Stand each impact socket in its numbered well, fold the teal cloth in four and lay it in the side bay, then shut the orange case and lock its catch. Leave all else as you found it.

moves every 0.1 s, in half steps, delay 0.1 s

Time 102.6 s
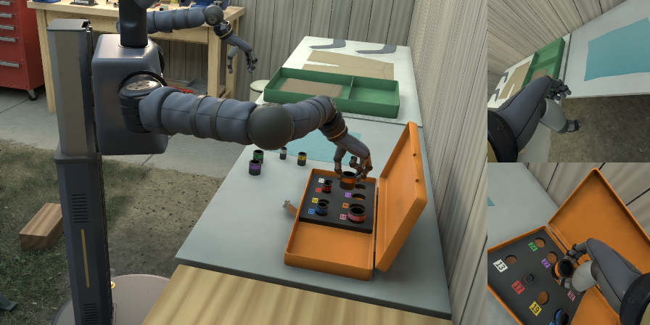C526 R583652562500600499599500510033t514522624i524571626m506569625r490543556l478542551e520590488 L504626717500600500403500474060t515491624i521416626m504415625r488415622l472413609e400591717

R525526466e497514493
R512534482e502514501
R502534494
R497522498
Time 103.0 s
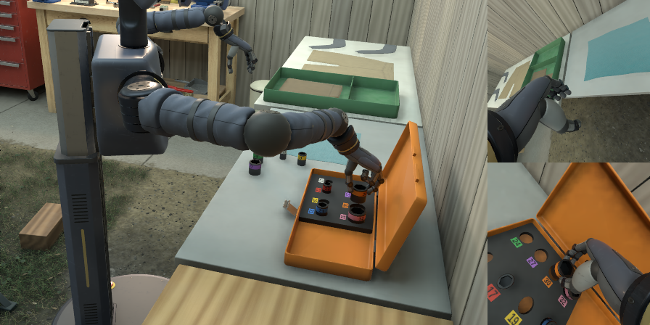C526 R589659553500600499599500510033t514522624i524571626m506569625r490543556l478542551e519593485 L503626717500600500403500474060t515491624i521416626m504415625r488415622l472413609e400591717

hold
hold
hold
hold
R499504497
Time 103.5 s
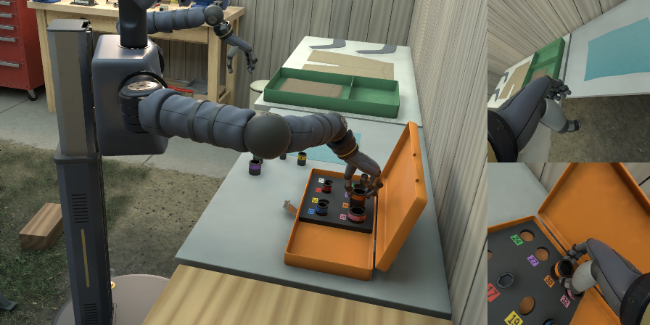C526 R589661553500600499599500510033t514522624i524571626m506569625r490543556l478542551e519594485 L503626717500600500403500474060t515491624i521416626m504415625r488415622l472413609e400592717

R502510494503500499500
R501514496
R498516496
R497516501
